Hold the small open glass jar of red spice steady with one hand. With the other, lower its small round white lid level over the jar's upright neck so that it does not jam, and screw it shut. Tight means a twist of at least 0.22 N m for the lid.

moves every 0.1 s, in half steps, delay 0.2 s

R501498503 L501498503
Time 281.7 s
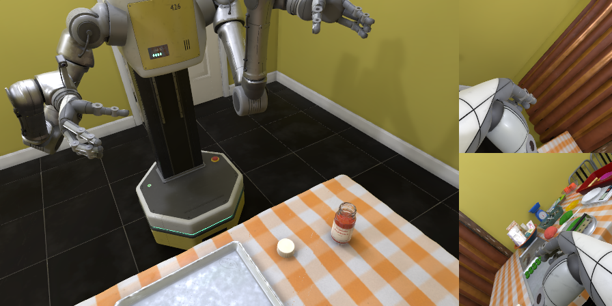C539 R433586387596520480478508403104t509490633i525612635m507613635r489613631e339635458 L566553430510525404401494488104t509510633i525388635m507387635r489387631e514624479

hold
Rr500489501
Rr499455493
Ri501500500r499438468
Rr500450443
Rr500479452
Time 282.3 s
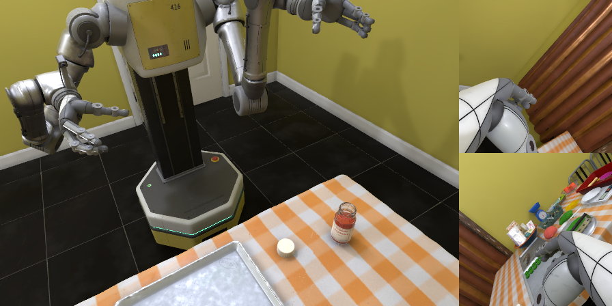C539 R433586387596520480478508403104t509490633i525612635m507613635r488579628e339635458 L566553430510525404401494488104t509510633i525388635m507387635r489387631e514624479

hold
Rr501500493
Rt500502501i500499500
R507500500499500502500t501506501i500496501m500496500 L502504501t501496501i500504501m500504500r500504500
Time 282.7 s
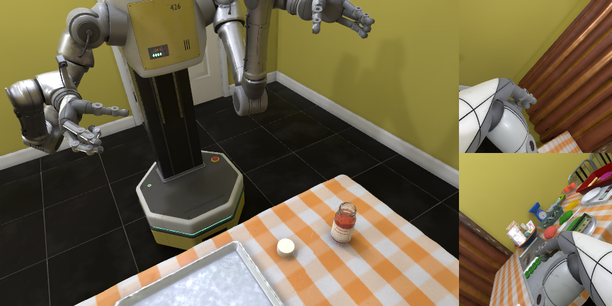C539 R433586387596520480478508403104t509490633i526612635m507613635r488544573e339635458 L566553430510525404401494488104t509510633i525388635m507387635r489387631e514624479

R515502495498498506500t501509501i500493500m500493500 L503510495500502500500t501493501i500507501m500507500r500507500e509514515
R533508486500494514500t502509500i500491500m500490500 L504522483500506500500t501491500i500509500m500510500r500510500e526526534
R554514476499492523500i500490500m500490500 L506536473501510498500t502490500i500509500m500510500r500510500e544536553
R572520466497490529500i500490500m500490500 L506552461501514498500t499500500i500499500m500501500r500505500e556544572
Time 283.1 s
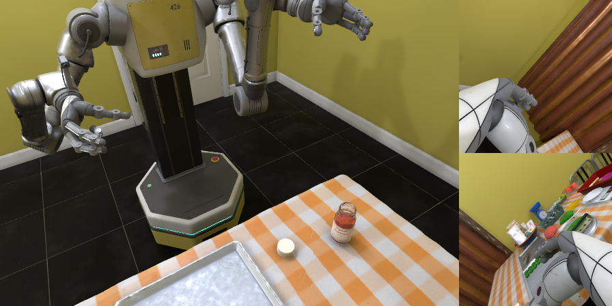C539 R435586386596522481478507403093t510497634i526605636m506607635r489543571e340634456 L566555428509525404401494489094t510504634i525394636m506393635r489393631e514625480

R584524459499488535500t501503499i500490500m500490500 L507564452502518497500t500487501i500507501m500505500r500505500e567544587
R589526458499488538500t501507500i500496500m500495500 L509570446502520497500t500498500i500501500m500502500r500502500e575536594
R589526458499488538500t501505500i500497500m500496500 L510574444502520497500i500501499m500505500r500502500e572526590
R591526456498488539500t501504500 L508576443501520498500t500502499i500500499m500502500r500501500e545520570
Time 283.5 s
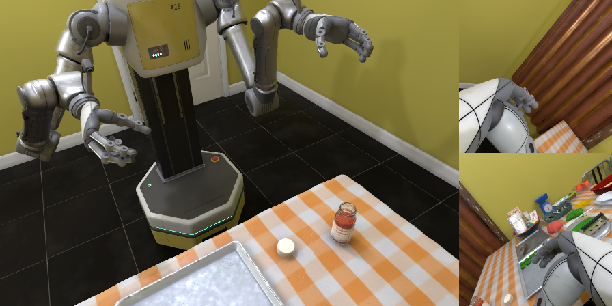C539 R451592379590542488485503401074t511503634i526592636m506594635r489543571e346628440 L567566419499527404400496499076t511494635i525401637m506400635r489401631e525633493

R591528456498488539500t500501500i500501500m501500500 L507576442503520499500i500502499e517516547
R592528458499486538500t500510500i500496500m500495500r500500499 L507574442503520499500t500488500i500506501m500504500e503512528
R592528458498486537500t500502500i500499500m500499500r501500500 L507574442502520497500t501473498i499515500m500509499e503510521
R595528457496488538500t500504500i500498500m500497500 L508574443502520497500t500503500i500499500m500499500e506506516
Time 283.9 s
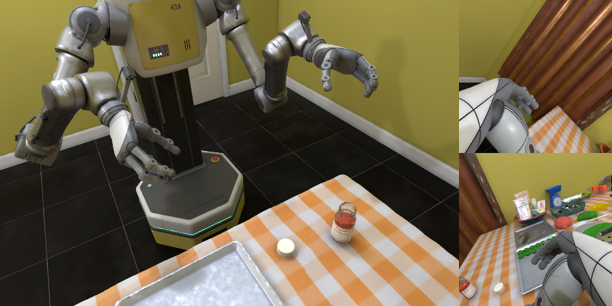C539 R469600370576565495494499400067t512508634i526592636m507592635r489543571e361618421 L568582406487529405401497513075t511494634i525403635m506403635r489403631e535638508

R595528457496488538500t500498500i500501500m500501500 L509574442502520497500i500494499e508500510
R594528459499488538500i500501500m500501500 L509572442502518497500e511496505
R594528459499488538500 L507572442502518497500i500498500
R593532460498488537500r499500500e616448476 L504570443501518498500
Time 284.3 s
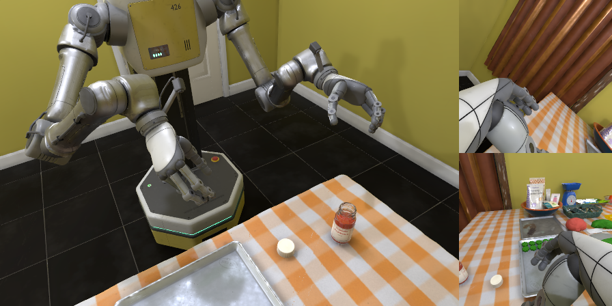C539 R488607360556583501504498400061t512512634i526590636m507589635r490543571e380607408 L569598394474532409404499527072t512492634i525404635m506404635r489403631e536639512

R590536461498488532500e610440481 L501570443501516498500
R581544464498490525500e596444489 L496568447501510498500
R569552468498494518500e582452496 L491564451501508498500
R554560476496496509500e564472504 L487554458
